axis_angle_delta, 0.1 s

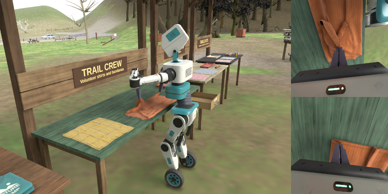R 371 -269 867, 20 -1 -98, -98 1 -20, 4. L 336 249 948, -15 0 -99, -99 2 15, 2. Base. Camera -804 2061 1654, 48 -82 -31, -86 -50 -2

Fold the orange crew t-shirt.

right position: -1.1 0.0 -0.7; rotation: -0.95 -0.15 0.27 0.1; gripper: 0.6
left position: -2.8 0.0 -2.0; rotation: -0.31 0.95 -0.03 1.0; gripper: 0.4
base: 0.0 0.0 0.0
